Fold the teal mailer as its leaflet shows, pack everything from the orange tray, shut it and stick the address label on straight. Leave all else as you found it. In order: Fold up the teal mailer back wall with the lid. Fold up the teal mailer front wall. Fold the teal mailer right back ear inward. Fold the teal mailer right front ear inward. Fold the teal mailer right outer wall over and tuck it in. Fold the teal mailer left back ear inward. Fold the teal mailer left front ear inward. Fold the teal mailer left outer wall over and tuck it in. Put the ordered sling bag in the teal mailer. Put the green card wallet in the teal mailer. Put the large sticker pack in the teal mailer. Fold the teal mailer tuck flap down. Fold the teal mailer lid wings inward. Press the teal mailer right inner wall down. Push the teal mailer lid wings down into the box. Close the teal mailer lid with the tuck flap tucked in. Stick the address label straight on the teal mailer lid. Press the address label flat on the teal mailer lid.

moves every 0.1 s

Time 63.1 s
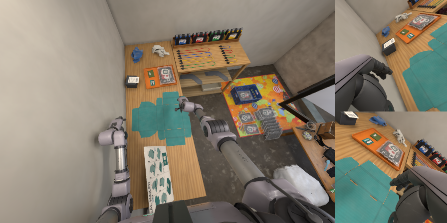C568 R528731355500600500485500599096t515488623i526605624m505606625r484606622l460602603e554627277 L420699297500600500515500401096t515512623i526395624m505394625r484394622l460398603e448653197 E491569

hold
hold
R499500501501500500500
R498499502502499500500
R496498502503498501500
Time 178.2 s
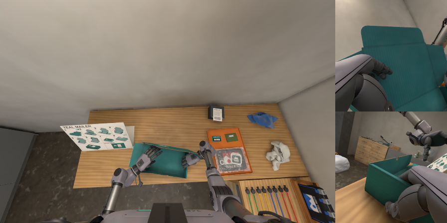C568 R540743231473588460408464483010t516549621i523576625m505572625r487569622l467571609e563652205 L483707246566565538463572442096t515513623i526395624m505394625r484392621l460395601e434638161 E500569

L502506462504501497500r500501500
L502507471503501498500l500502501
R502505492r500499500 L501506483l501503502
L501503493
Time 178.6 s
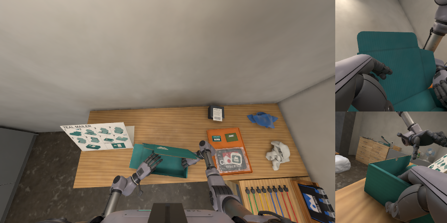C568 R540743231474588460408464482010t516549621i523575625m505572625r487568622l467571609e563652205 L484709236567562541464575445096t515512623i526395624m505394625r484393621l460398603e433635157 E500569

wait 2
Rr500501500
hold
L501500498l500501500
hold
Rr500499500 L500501498
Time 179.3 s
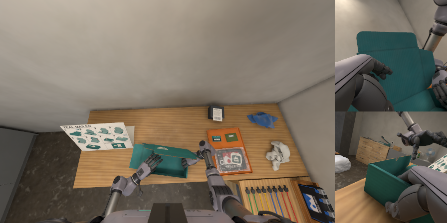C568 R540743231474588460408464482010t516549621i523575625m505572625r487569622l467571609e563652205 L484709236567562540464575445096t515513623i526395624m505394625r484393621l460399603e433635157 E500569

L500501498l500501501
hold
Ll500501501
R501504494496499499500r500501500 L502500497l500499500
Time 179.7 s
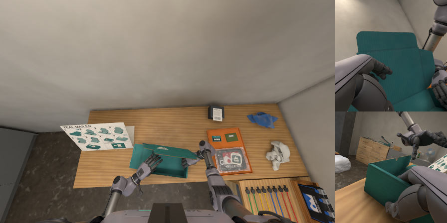C568 R540743231474588460408464482010t516549621i523575625m505572625r487568622l467571609e563652205 L484709236567562540464575445096t515513623i526395624m505394625r484393621l461399604e433635157 E500569

R500502496496498498500 L503501494
R499502496496496497500 L504502492501499499500
R499503496496495496500t500501499r500499500 L504502492
R500503496496495496500t500502499 L504502493
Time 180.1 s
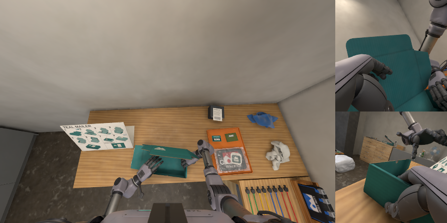C568 R539742232479588458408468478011t517548622i523574625m505572625r487569622l467571609e560652206 L485710233567561541465576445096t515513623i526395624m505394625r484393621l461400604e434635156 E500569

R501503496496495496500 L504502492
R500503496497495496500 L504502492
R499503496497494496500t499502499r500501500 L504502493501500500500
R499503496496494496500 L504502493
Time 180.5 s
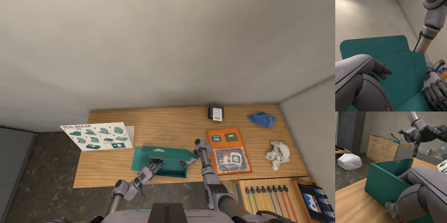C568 R540742232486589456408472472010t516548621i523574625m505572625r487568622l467571609e558652207 L488711230568561542465576446096t515513623i526395624m505394625r484393621l461400604e436634155 E500569

R499503496497494495500 L503502494500499499500
L501501495
R499503495r500499500 L500500498500500500500
R500503495497497497500
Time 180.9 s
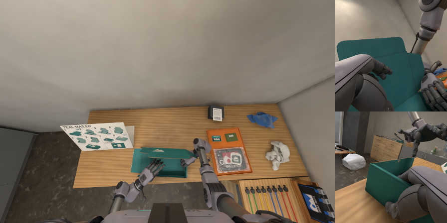C568 R540742232489589456409473469010t516549621i523575625m505572625r487569622l467571609e556652208 L488711228568560542466577445096t515513623i526395624m505394625r484393621l461400604e437634155 E500569

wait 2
Rr500501500
Rt500501500
L499500499
L498500500
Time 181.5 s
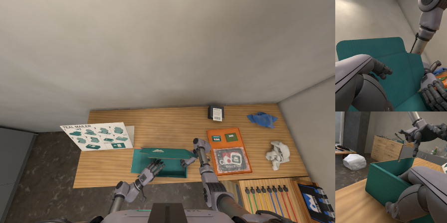C568 R540742232489589455409473469010t516548621i523575625m505572625r487569622l467571609e556652208 L488711228568560542466577446096t515513623i526395624m505394625r484393621l461400604e437634155 E500569

Rr500499500
hold
hold
R500503495497497497500 L500500498
R501503495497496498500r500501500 L501501498500499500500
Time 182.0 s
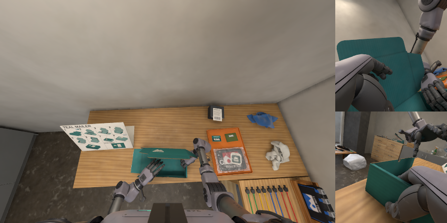C568 R540742232489589455409473468010t516549621i523575625m505572625r487568622l467571609e556652209 L488711228568560542466577446096t515513623i526395624m505394625r484393621l461400604e437634155 E500569

R502503495497495499500 L501501497
R502503495497495499500 L501500497500499500500
R502502495496495499500 L501500497
R502502496496495499500r500499500 L502501498500499500500
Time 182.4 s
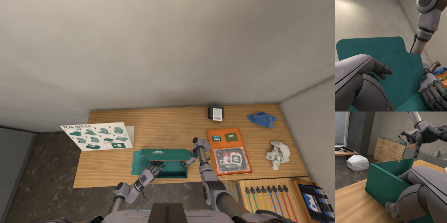C568 R540742232490588455411472464010t516548622i523574625m505572625r487569622l467571609e556652211 L489711228567560543467577445096t515513623i526395624m505394625r484393621l461400604e438634154 E500569

R502502496497495499500 L502501498
R502502496497496499500 L501500498500499500500
R501502496496497499500 L500500498
Rt500502499r500501500
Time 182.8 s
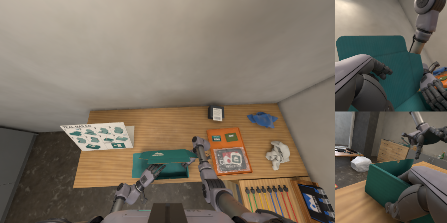C568 R541742232491588454413471461011t516548622i523574625m505572625r487568622l467571609e555652213 L489711227566560544467577445096t515513623i526395624m505394625r484393621l461400604e438634154 E500569

hold
Rt500503499
Rt500502499i500497500
R500502496496500500500t500501500i500499500
R500502496496501500500t500499500i500501500
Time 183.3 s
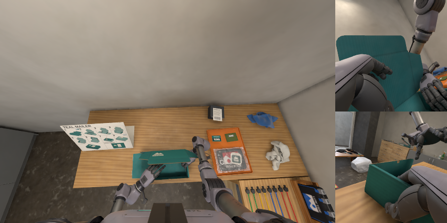C568 R541742232491588453413470461011t516547622i523574625m505572625r487569622l467571609e555652213 L489711227566560544467577445096t515513623i526395624m505394625r484393621l461400604e438634154 E500569

Rm500501500r500501500l500501500
R500502496t500499500i500501500m500502500l500502500
R500501496t500499500i500501500m500502500r500502500
Rt500497500i500503500m500504500r500503500l499503500
R500501496497502501500t499489501i501507500m500507500r499506500l499506500
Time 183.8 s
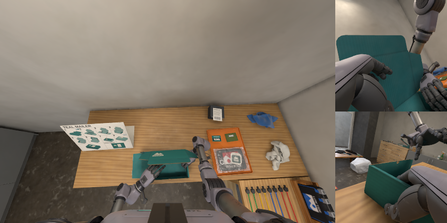C568 R541742232490588453413470462016t516545622i523576625m505575625r487571622l466573609e555652213 L489711227566560544467577445096t515513623i526395624m505394625r484393621l461400604e438634154 E500569

R500501496497504503500t499480502i501510500m500509500r499509500l498509500
R501500496498505504500t499474502i501511500m500511500r499510500l498509500
R502498496498505504500t500477501i501511500m500511500r499510500l498509500
R502497496498505504500t500481500i501510500m500511500r499510500l498507500
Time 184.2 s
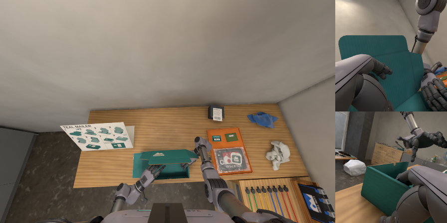C568 R541741232482586453412464468055t515519624i524589625m505588625r486583622l464585609e558652212 L489711227566560544467577445096t515513623i526395624m505394625r484393621l461400604e438634154 E500569

R500497497499505505500t500484500i501510500m500511500r499510500l499507499
R500498498500505505500t500481499i501509500m500511500r499511500l498509497
R501498498500505505500t499478498m500511500r499511500l498508497
R501498497500505504500t499475497i501506499r499510500l498510495
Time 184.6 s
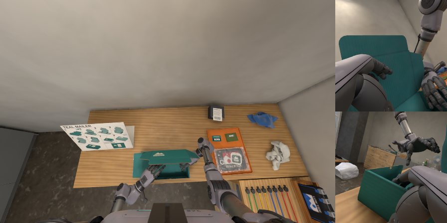C568 R540740231473584454413458474082t516505625i526602625m505603625r485597622l462595607e562652211 L489711227566560544467577445096t515513623i526395624m505394625r484393621l461400604e438634154 E500569

R501499497500506504500t499472494r499508500
R501499496501507505500t499473491r499506500
R503499495502507504500
R503497493503508503500t497481492
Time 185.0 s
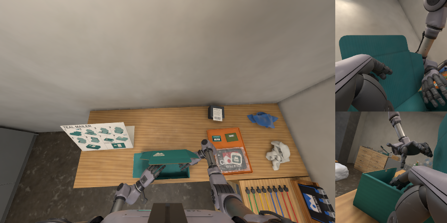C568 R540738231464584458413454481096t517486621i526605625m505606625r484606622l460602603e565652206 L489712227566560544467577445096t515513623i526395624m505394625r484393621l461400604e438634154 E500569

R501494492504510502500t497489495
R499492493505511501500t498500500
R499491494506511500500t500507504
R499491494506510500500t500509505
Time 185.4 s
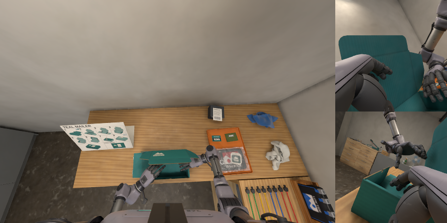C568 R539735229458586471411454491096t515480619i526605625m505606625r484607622l460602603e570650192 L489711227566560544467577445096t515513623i526395624m505394625r484393621l461400604e438634154 E500569

R499490494506510500500
R499486495505511496500t500504501
R498481496504511492500t500502501
R497478496503510491500
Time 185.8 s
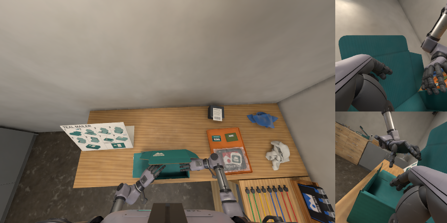C568 R539730228459590483409459501096t515487623i526605625m505606625r484607622l460602603e573645176 L489711227567560544467577445096t515513623i526395624m505394625r484393621l461400604e438634154 E500569

R495476497501510491500
R484472497499512493500
R471472496497514495500
R462491498494515496500
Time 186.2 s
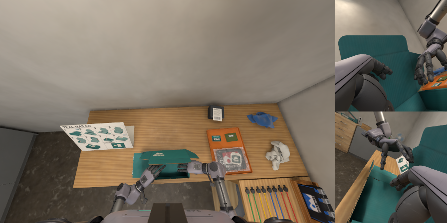C568 R533717226469594489406471519096t515488623i526605625m505606625r484607622l460602603e566638161 L489711227566560544467577445096t515513623i526395624m505394625r484393621l461400604e438634154 E500569

R460514502492515496500
R467532506490514496500
R479542508489514495500
R497543511490513494500
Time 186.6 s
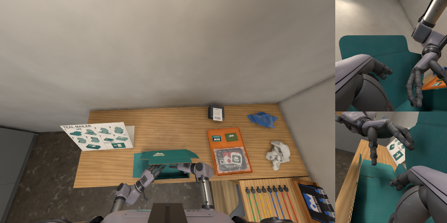C568 R519729228472594482412482543096t515488623i526605625m505606625r484607622l460602603e547641165 L489711227566560544467577445096t515513623i526395624m505394625r484393621l461400604e438633154 E500569

R509540512491511494500
R510533509494507496500
R506524504
R502516500500501500500
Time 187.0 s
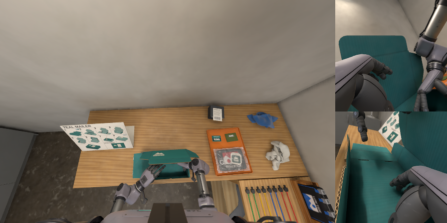C568 R522743231474594476417491554096t516486623i526605625m505606625r484607622l460602603e550645175 L489711227566560544467577445096t515513623i526395624m505394625r484393621l461400604e438634154 E500569

R501512498
R501512496r500499500
Rt496503501 L500500500
Rr500498500
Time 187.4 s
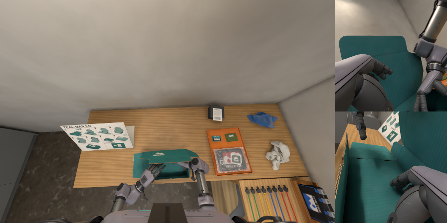C568 R522744232475594476416492554096t518485622i526605625m505606625r484607621l460602603e549646175 L489712227566560544467577445096t515513623i526395624m505394625r484393621l461400604e438634154 E500569

Rt495504501r500498501
Rt494504501 L501499501
Rt494505501r500497502 L506497506500501500500
Rt493505501 L510494513
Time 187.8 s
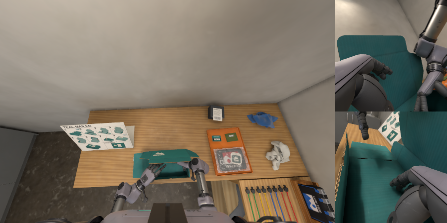C568 R522743232476594477416492554096t518486623i526605625m505606625r484608621l460602603e549645175 L490711228567560544467577445096t515513623i526395624m505394625r484393621l461400604e439634154 E500569

L508489522499501501500
Rt492506501r500496502 L503485530497501502500
L499486535496500502500
R501512497499500501500t492506501 L498489538496500502500l499497498
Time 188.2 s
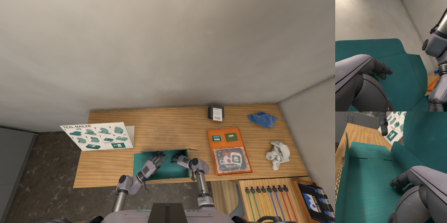C568 R522743232476594476417492555096t517486622i526605625m505606625r484608621l460602603e549645175 L492706242566564540465573442096t515513623i526395624m505394625r484393621l461401605e442635155 E500569

Rt491507501r501495502 L497493540497500503500
R501512497 L497498538497500503500
Rr501494502 L498502532497499502500
Rt491508501r501493502 L499504523497499501500
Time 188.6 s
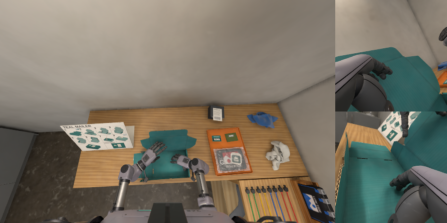C568 R522743232476594476417492555096t517486622i526605625m505606625r484608621l460602603e549645175 L491705255564567538463570439096t515513623i526395624m505394625r484393621l461401605e444640162 E500569

L499503511l499496498
Rt490509502r501492502 L499500503500500501500
L500498492501500500500l499495497
L501497483502500499500l499496498
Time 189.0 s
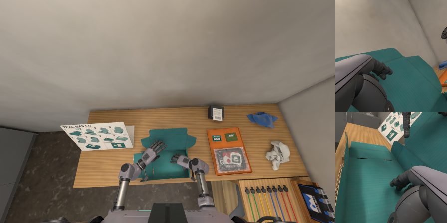C568 R522743232476594477417492555096t517486623i526605625m505606625r484608621l460602603e549645175 L491706256563567538463570439096t515513623i526395624m505394625r484393621l460397602e444640163 E500569

Rt490510501r501491503 L502497474503500499500
Rt489510501 L503498468503500498500
L503502466503500497500l500499499
Rt489511502r501490503 L503505466503501497500l500502501
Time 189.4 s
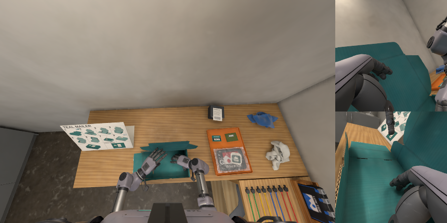C568 R522743232476594476417493555096t516486622i526605625m505606625r484609621l460602603e549645175 L492705242565564541465573442096t515513623i526395624m505394625r484393621l460395601e443636156 E500569

Rr501489503 L502506472503501498500l501503502
Rt489510501 L501506481502500498500l501503502
Rr501488503 L501504490501500499500
Rt488509500 L501502497
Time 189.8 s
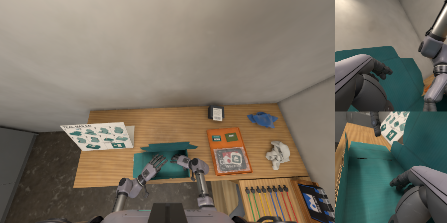C568 R522743232476594476417493555096t516486622i526605625m505606625r484608621l460602603e549645175 L493707235566561543466576444096t515513623i526395624m505394625r484393621l460398603e442634154 E500569

hold
Rt488508500r501487504 L500500500
hold
Rr501485504
hold
Rt487508500r502484504
hold
Rr502483504
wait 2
Rr502482504
hold
Rr502481503
Rt486509500
Rr502481503
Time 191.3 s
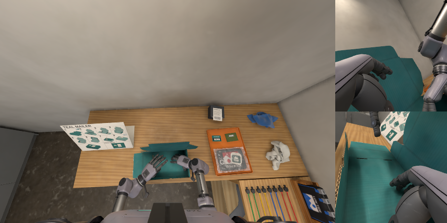C568 R522743232476594476417493556096t515485622i526605625m505606625r484608621l460602603e549645174 L493707235567562542466575444096t515513623i526395624m505394625r484393621l460398603e442634154 E500569

Rr502480504
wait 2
Rr502479504
Rt486510501
Rr502478504
hold
Rt486510501r502479504
Rr502479504
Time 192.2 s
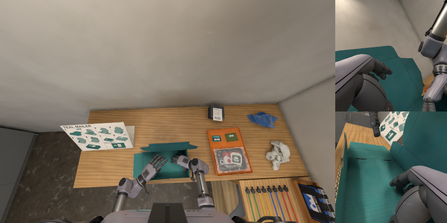C568 R522743232475594477418492556096t515484621i526605625m505606625r484607621l460602603e549645174 L492707235567562542466575444096t515513623i526395624m505394625r484393621l460398603e442634154 E500569

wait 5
Rr502478504
L500500500
L493502498498500502500
R503512497498498500500 L485504496496500504500
L473506494493500507500
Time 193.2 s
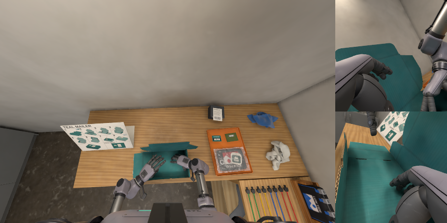C568 R522743232475594477418492556096t514484621i526605625m505606625r484607622l460602603e549645174 L488709234564566540463572441096t515513623i526395624m505394625r484393621l460398603e439633153 E500569

L464508494490499509500
Rr502478504 L458510496488500510500
Rt488510500 L457510498487501511500
L458510503487501511500
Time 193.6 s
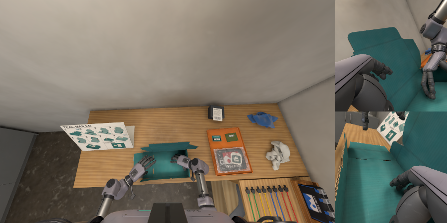C568 R522743232475594477417492556096t514485621i526605625m505606625r484607622l460602603e549645174 L469713232553581525452553430096t515513623i526395624m505394625r484393621l460398603e425629151 E500569

R503513496t489510500 L461510506487502511500
Rt489510501 L463509512486502511500
Rt489509501r502477504 L465509517486503510500
L469509522486503509500
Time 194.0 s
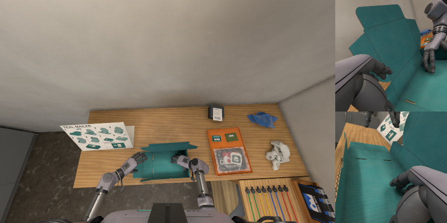C568 R522743232475594477417492556096t514484621i526605625m505606625r484607622l460602603e549645174 L453718237541591505443530424096t515513623i526395624m505394625r484393621l460398603e416628155 E500569

Rt490510501 L472509527485504509500
Rt490510501 L477508529485504509500
L480508532486503508500
L486506530489503507500
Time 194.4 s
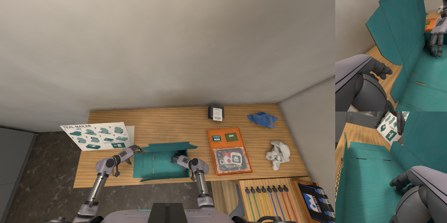C568 R522743232475594477417492556096t514485621i526605625m505606625r484607622l460602603e549645174 L442721249530594484437507423096t515513623i526395624m505394625r484393621l460398603e415636168 E500569

L491504523492503505500
Rt490510501r502477503 L496503513495502503500
L499501505
Rt491510501
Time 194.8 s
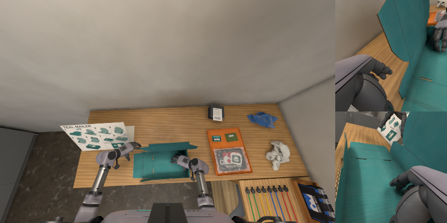C568 R522743232476594477417492556096t514485621i526605625m505606625r484607622l460602603e549645174 L440722254526594477435500424096t515513623i526395624m505394625r484393621l460398603e416641176 E500569

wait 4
L501501500
hold
Rt491509501r502476503 L501500500
hold
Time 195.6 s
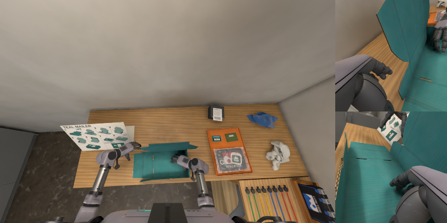C568 R522743232476594477417492555096t514484621i526605625m505606625r484606622l460602603e549645174 L441722254526594478435500424096t515513623i526395624m505394625r484393621l460398603e417641176 E500569

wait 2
Rt492510501
Lm500505500r500501501
Lm500529496r502517501l501506503
Rt491509501 Lm500553476r504550489l506530506
Li500501500m500550458r505562459l512558489
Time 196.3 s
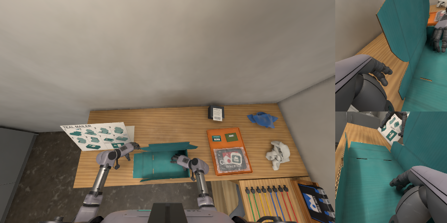C568 R522743232476594477417492555096t515485621i526605625m505606625r484607621l460602603e549645175 L441722254526594478435500424093t515513623i526395624m505416623r485406623l461403605e417641176 E500569

Lm500528457r503542451l511555459
Lr501514463l505529455
Lm500502490r500502485l500504471
Lr500501494l500500492
